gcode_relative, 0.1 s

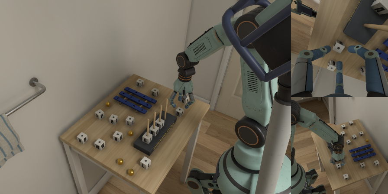R 292 -147 81, 0 0 -100, 99 -17 0, 50, tips 0 -33 147, 28 17 146, -29 17 147. Base. Camera 101 727 880, 30 -69 -66, -91 -42 3

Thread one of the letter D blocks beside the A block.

G91 G1 X-0.3 Y-1.1 Z-7.6 A0.1 B0.2 C-0.2 S50.2
